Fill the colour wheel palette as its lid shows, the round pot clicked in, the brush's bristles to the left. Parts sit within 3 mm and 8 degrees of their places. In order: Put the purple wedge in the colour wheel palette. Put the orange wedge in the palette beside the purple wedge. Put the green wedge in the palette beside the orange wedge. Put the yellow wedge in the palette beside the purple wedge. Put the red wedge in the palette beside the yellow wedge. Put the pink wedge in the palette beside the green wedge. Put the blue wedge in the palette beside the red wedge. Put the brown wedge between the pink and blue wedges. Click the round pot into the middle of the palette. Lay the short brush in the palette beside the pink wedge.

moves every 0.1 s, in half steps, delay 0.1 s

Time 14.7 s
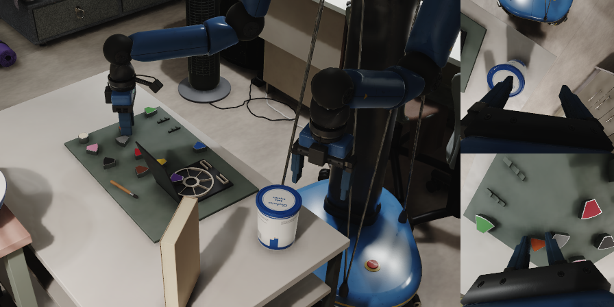C537 R433746596500600500501500400033e509680620 L546712498500600500587500450094e601677551

hold
hold
hold
hold
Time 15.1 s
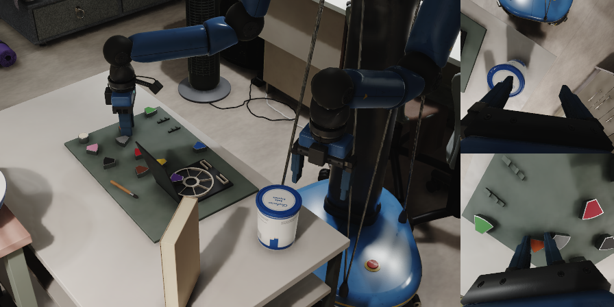C537 R433747596500600500501500400029e509680619 L546712498500600500587500450094e601677551

R500496500
R500480500
R505462497
R521450477500494500500
R543448454500486500500
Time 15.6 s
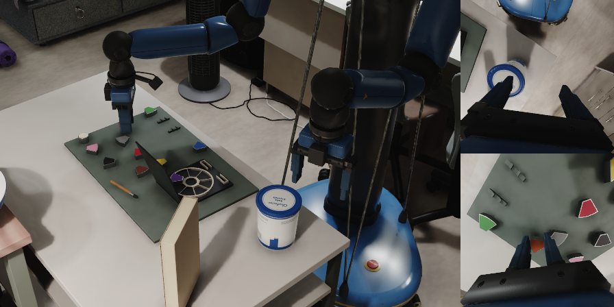C537 R433743596500600500501500400029e510680620 L545712498500600500587500450094e601677551

R560464432500476500500
R574486418500468498500
R579498412500462498500
R579502414498460498500
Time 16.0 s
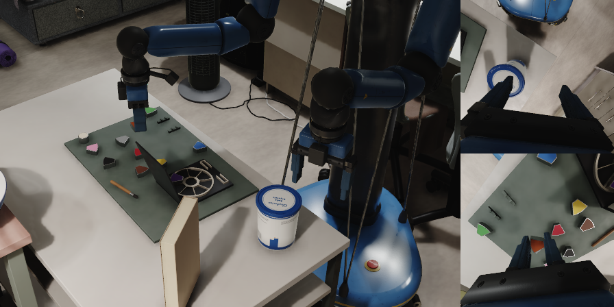C537 R446735582499600501518501402029e517681619 L546712498500600500587500450094e601677551

R577502414498462500500
R577502414498462500500
R574506418498464498500
R567514427500470498500
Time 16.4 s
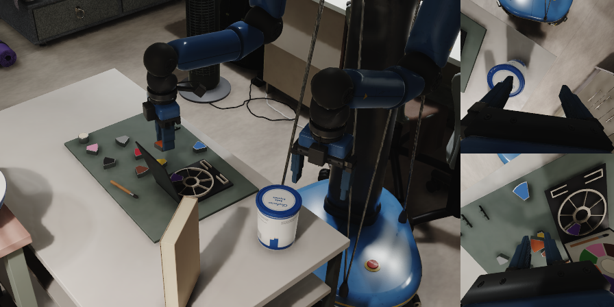C537 R463735563499600500546501411029e521681618 L545712498500600500587500450094e601677551

R544526450500480500500
R520532475498490500500
R507522491
R502508498
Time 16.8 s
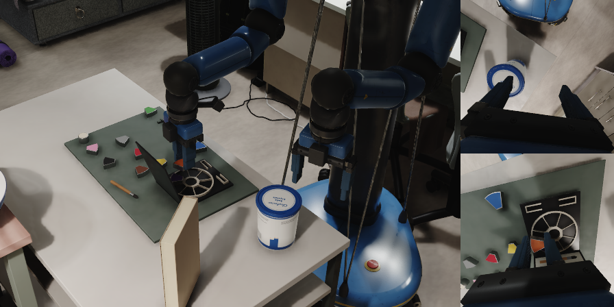C537 R473740551500600500559500420029e521681615 L546712498500600500587500450094e601677551

R500500500500498500500
hold
R500500500500500500500
hold
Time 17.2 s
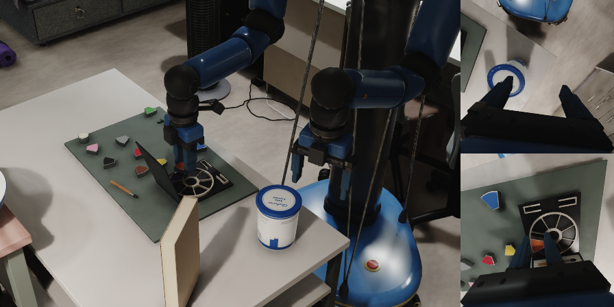C537 R474741551500600500560500420029e521681615 L546712498500600500587500450094e601677551

R500506500
R500514500
R500516500
R500512500
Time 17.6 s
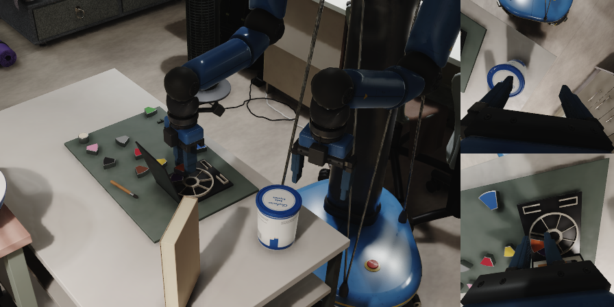C537 R474743551500600500560500420029e521681615 L546712498500600500587500450094e601677551

R500510500
R500508500
R500506500
hold
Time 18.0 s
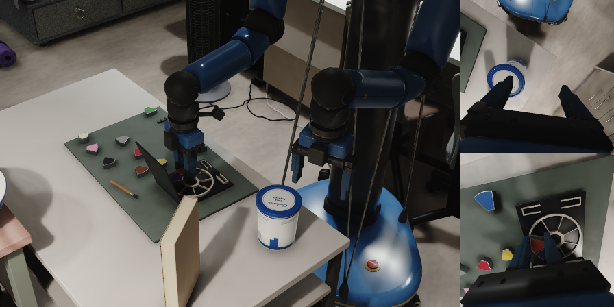C537 R474745551500600500560500420029e521681615 L546712498500600500587500450094e601677551

hold
R500500500
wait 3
R500500500500500500510
R500500500500500500504
R500492500
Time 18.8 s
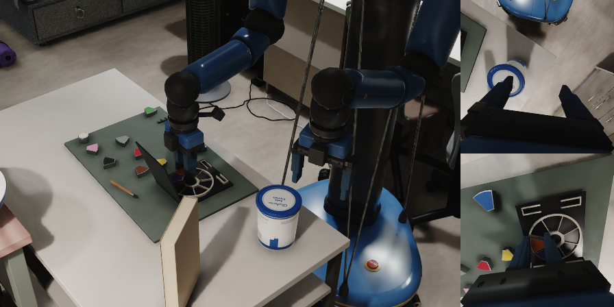C537 R474745551500600500560500420029e521681615 L546712498500600500587500450094e601677551

R500476502
R494462513500500500506
R482454542500498500500
R470460570
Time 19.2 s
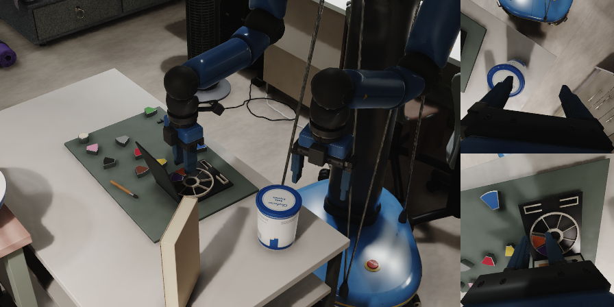C537 R473741552500600500560500420033e522681616 L545712498500600500587500450094e601677551

R461478591500496500500
R455494603500494500500
R453500604502494500500
R453500604502496500500
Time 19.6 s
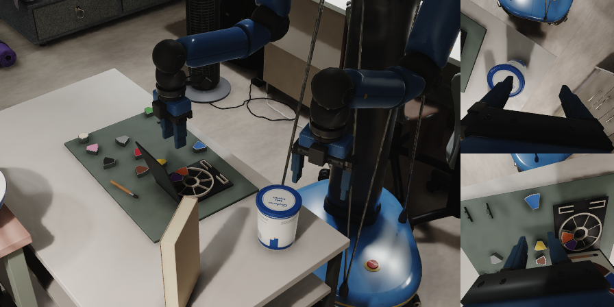C537 R465735571500600499563499422041e526682623 L546712498500600500587500450094e601677551

R453500606502496500500
R451500606502494502500
R453502606502494502500
R453504604500494500500
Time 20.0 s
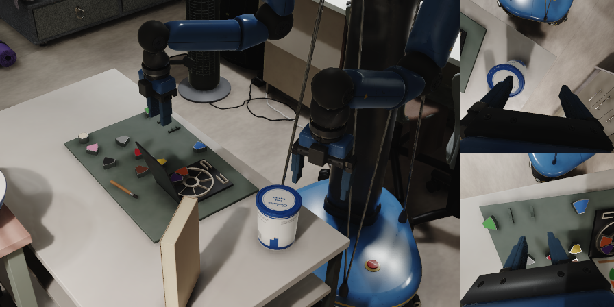C537 R454735594500600500566500425041e528682625 L546712498500600500587500450094e601677551

R456512597
R463522578502496500500
R479534546
R491532519
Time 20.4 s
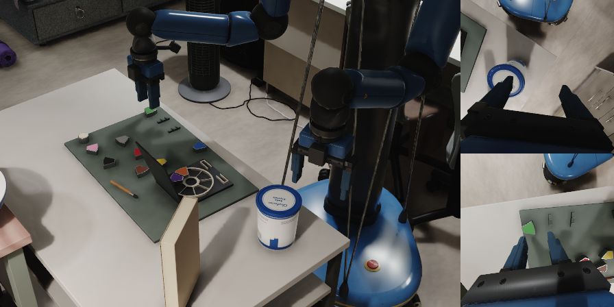C537 R445738615501600499568499427041e524682625 L546712498500600500587500450094e601677551

R497518506
R498504502
hold
hold
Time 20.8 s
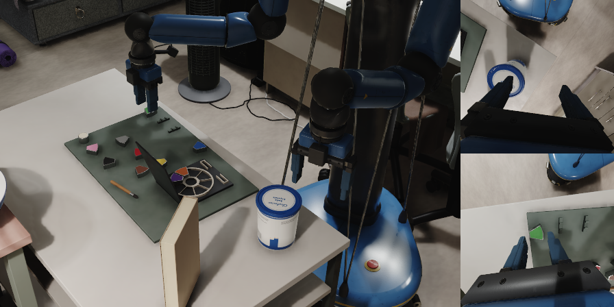C537 R444742617500600500569500427041e523682625 L546712498500600500587500450094e601677551

R500512500
R500522500
R500522500
R500516500500500500483
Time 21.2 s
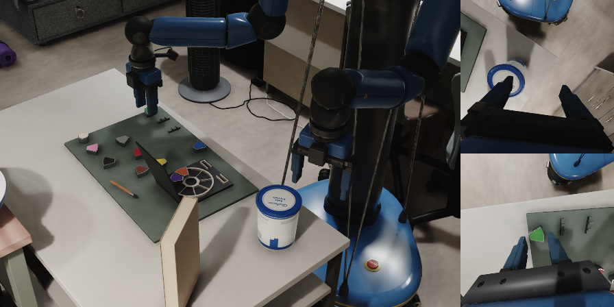C537 R444746617500600500569500427041e523682625 L546712498500600500587500450094e601677551

R500508500
hold
R500500500
hold
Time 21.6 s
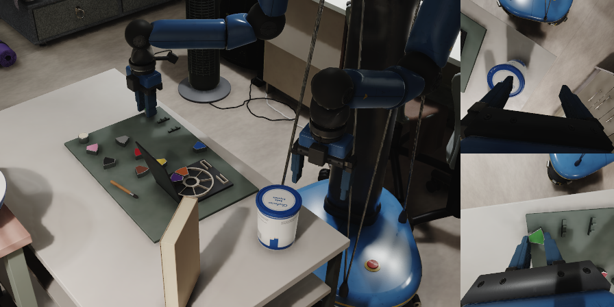C537 R444747617500600500569500427029e523682625 L546712498500600500587500450094e601677551

hold
R500496500
R500478500
R503460496500498500500
R513450478500490500500
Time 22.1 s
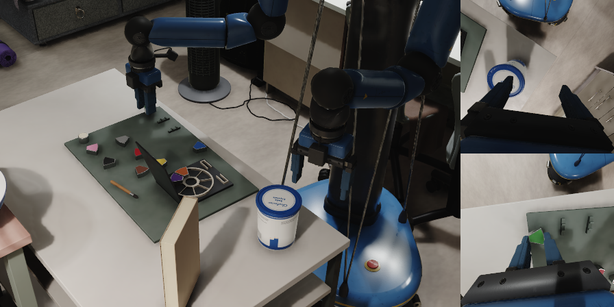C537 R444744617500600500569500427029e523682625 L545712498500600500587500450094e601677551

R527450455500476500500
R535468438500458500500
R538488429500442500500
R541498425500426500500
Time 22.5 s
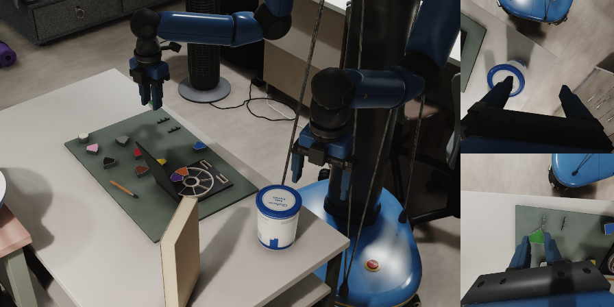C537 R450735607500600500584501446029e527682625 L546712498500600500587500450094e601677551

R541500425500416500500
R541500427498414498500
R541500425498412498500
R541500425498412500500
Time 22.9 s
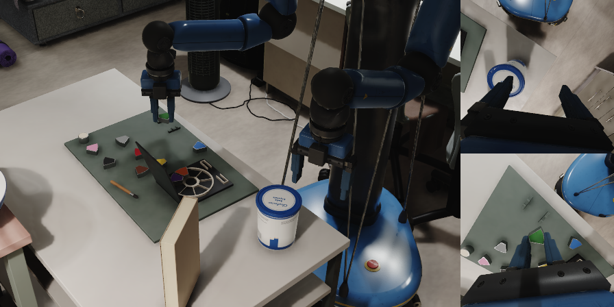C537 R459735590500600501600500507029e530682626 L546712498500600500587500450094e601677551

R541500425498412500500
R541500425500412500500
R541500425500412500500
R541500425498414498500
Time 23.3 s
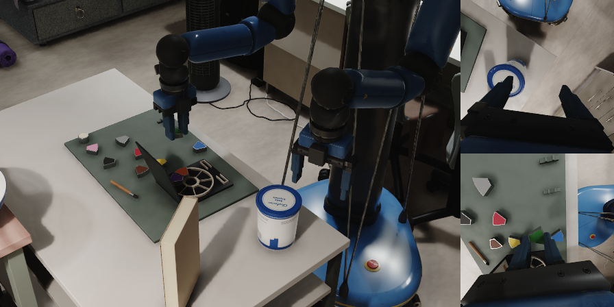C537 R468735573499600501573500568029e529682626 L546712498500600500587500450094e601677551

R541500427498420498500
R539506427500434500500
R538512431500450500500
R527524449498468500500
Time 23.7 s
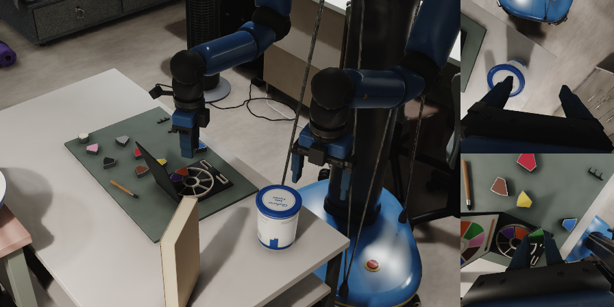C537 R478737555499600501521499598029e525682620 L546712498500600500587500450094e601677551

R514532472498484500500
R506522489
hold
hold
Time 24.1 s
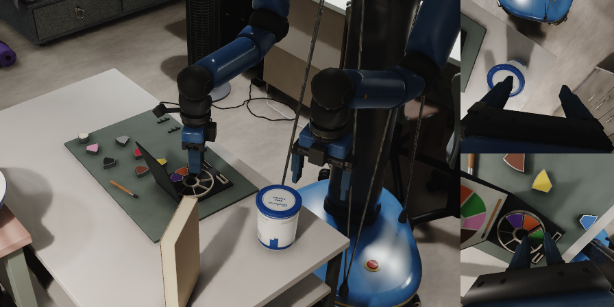C537 R480741551499600500514500599029e524681618 L546712498500600500587500450094e601677551

hold
R500506502
R500514500
R500514500
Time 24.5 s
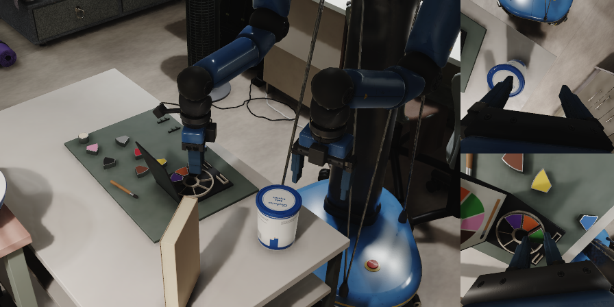C537 R480742551500600500514500599029e524681618 L546712498500600500587500450094e601677551

R500512500
R500510502
R500508500
hold
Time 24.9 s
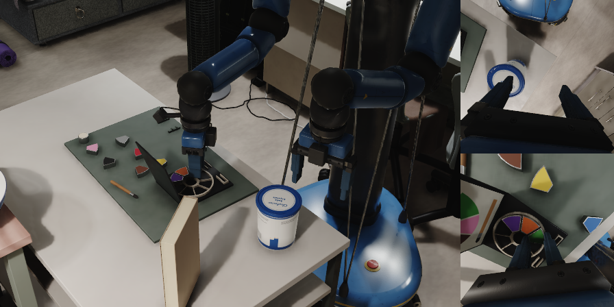C537 R480745551499600500514500599029e524681618 L546712498500600500587500450094e601677551

R500502500
R500502500500500498500
hold
R500502500500500500510
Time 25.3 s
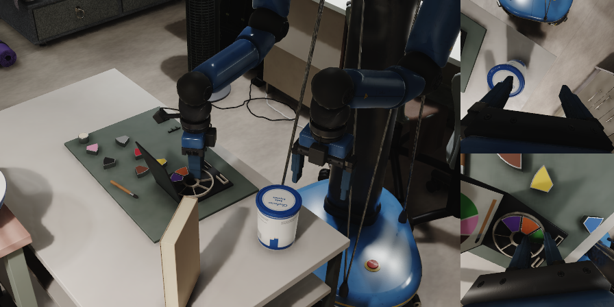C537 R480745551500600500514500599029e524681618 L546712498500600500587500450094e601677551

R500502500500500500504
R500498500
R500480500500504500500
R493458503500512500506
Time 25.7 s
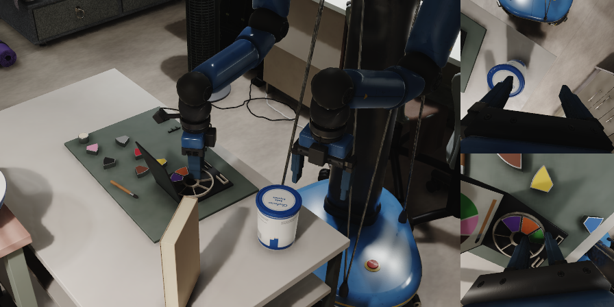C537 R480745551500600500515500599033e524681618 L546712498500600500587500450094e601677551

R464452515500538500500
R432460527500568500500
R414482534500586500500
R412508534500588500500
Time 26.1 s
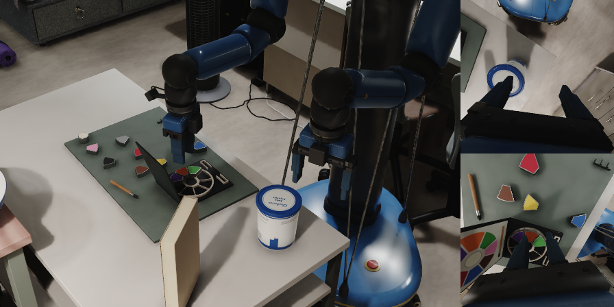C537 R470736555500600500550500587039e522681617 L546712498500600500587500450094e601677551

R438528523500566500500
R470536512500538502500
R491524505502516502500
hold
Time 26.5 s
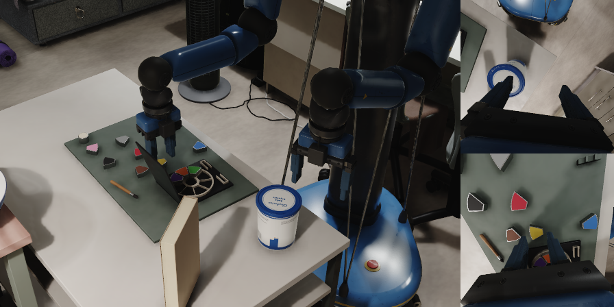C537 R459742560500600500582500558039e517680615 L545712498500600500587500450094e601677551

R500500498500500500500
hold
R500500500
hold
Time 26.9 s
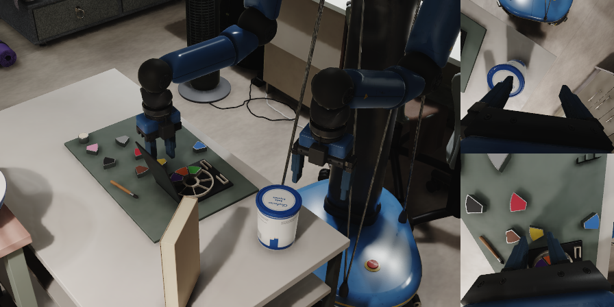C537 R459742560500600500582500557039e517680614 L546712498500600500587500450094e601677551

R502510500
R500520500
R500522500
R500516500500500500485
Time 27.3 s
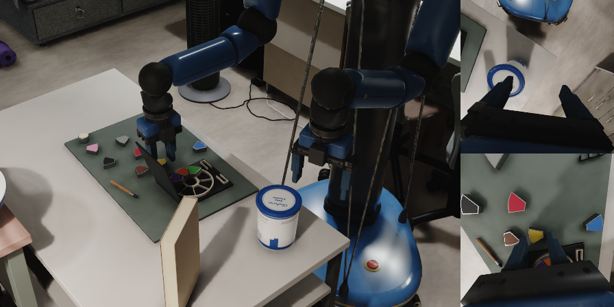C537 R459745560500600500582500557039e517680614 L546712498500600500587500450094e601677551

R500510500
hold
hold
hold
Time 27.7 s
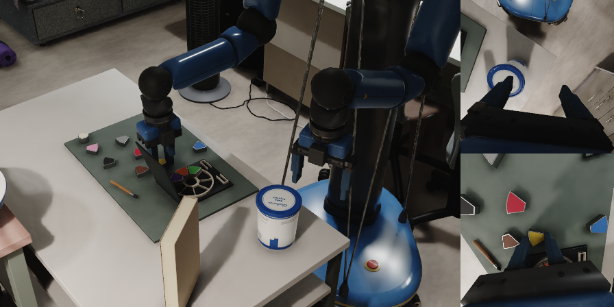C537 R459747560500600500582500557029e516680614 L545712498500600500587500450094e601677551

hold
R500496500
R500476500
R505456493500500502500
R521448463497498504500
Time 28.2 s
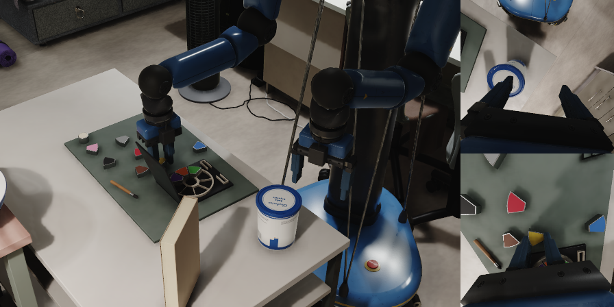C537 R459745560500600500582500557029e517680614 L545712498500600500587500450094e601677551

R538450431497498504500
R549474410495496505500
R551502408495496505500
R538522433495498503500
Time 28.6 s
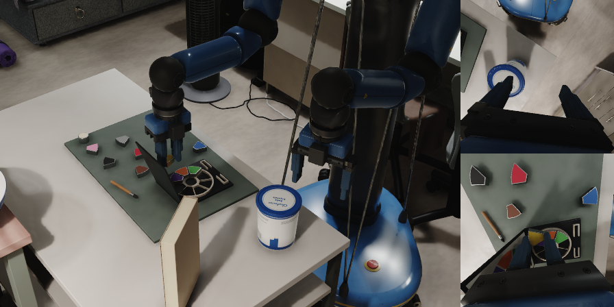C537 R466736546496600498581504559029e517680611 L546712499500600500587500450094e601677551

R520532462496498501500
R508524487498498502500
hold
R500500500
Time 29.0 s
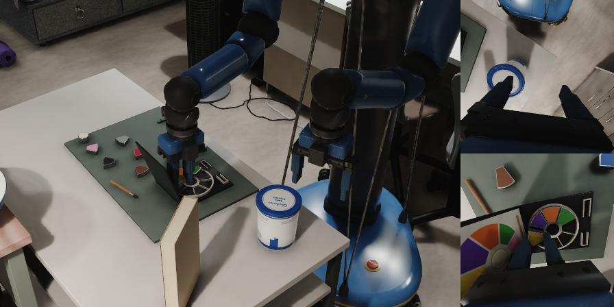C537 R472741536494600496580507560029e517679607 L545712498500600500587500450094e601677551

hold
R500500500
R500506500
R500514500
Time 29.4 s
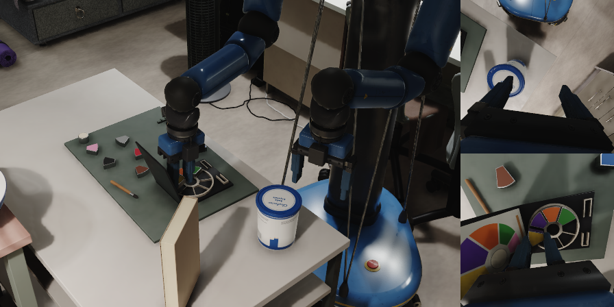C537 R472741536494600496580507560029e517679607 L546712498500600500587500450094e601677551

R500516500
R500512500
R500510500
R500510500
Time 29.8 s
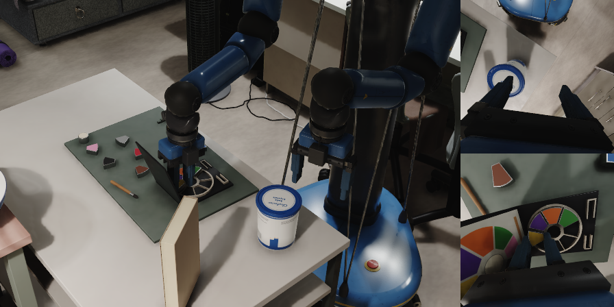C537 R472744536494600496580507560029e517679606 L546712498500600500587500450094e601677551

hold
hold
R500500500500500500510
R500500500500500500504
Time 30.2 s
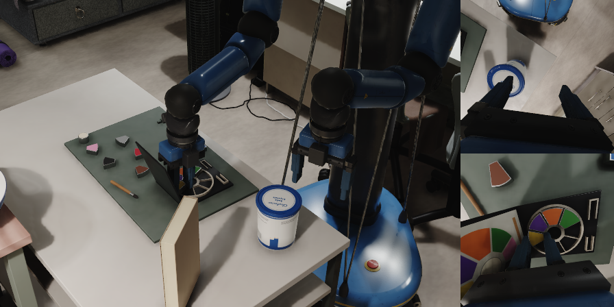C537 R472745536494600496580507560029e517679606 L546712498500600500587500450094e601677551

R500498502
R498482502
R495468503500502498509
R481456521500510498500
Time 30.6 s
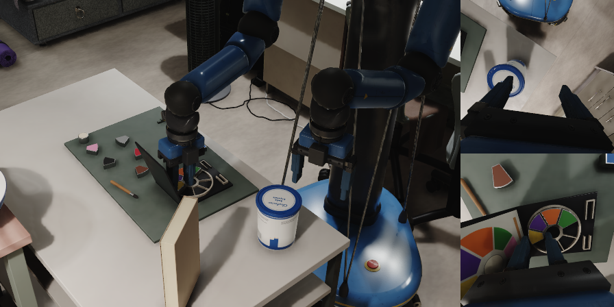C537 R471743537494600496580507560033e517679607 L546712498500600500587500450094e601677551

R463454547500518498500
R448472569503526496500
R436490580503532496500
R430498583503534496500
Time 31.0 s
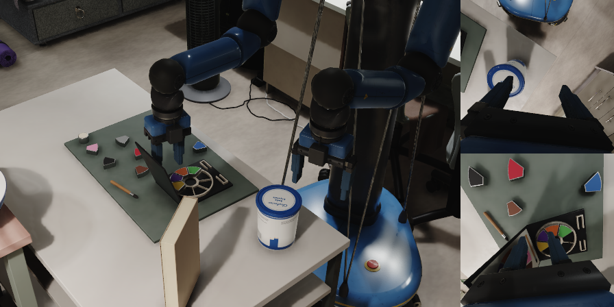C537 R462735548496600498589504546042e516680610 L546712498500600500587500450094e601677551

R432502583503534496500
R437510576503532496500
R446520565503528496500
R466530542502520498500
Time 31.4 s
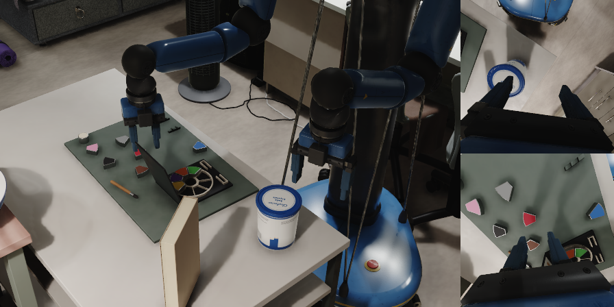C537 R447737566499600499597501523042e513680613 L545712498500600500587500450094e601677551

R485534518502510500500
R495520503
hold
R500500500500500500500
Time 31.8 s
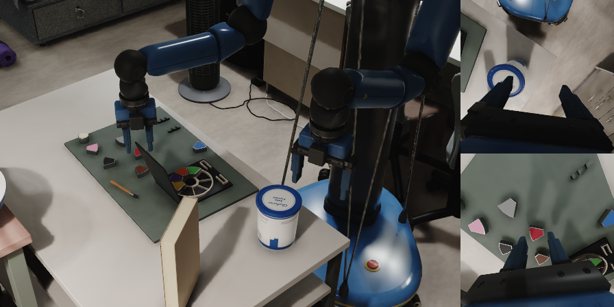C537 R444742569500600500599500516042e511679614 L545712498500600500587500450094e601677551

hold
R500502500
R500510500
R502520500
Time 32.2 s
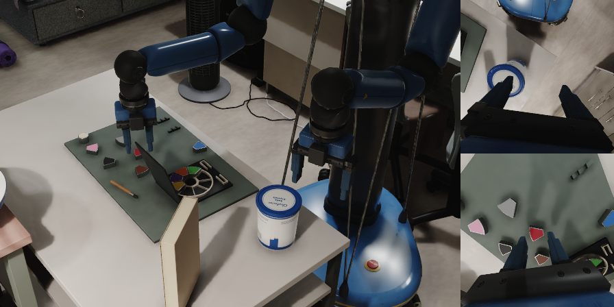C537 R444743570500600500599500516042e511679613 L546712498500600500587500450094e601677551

R502522500
R500518500500500500482
R500508500
R500502500
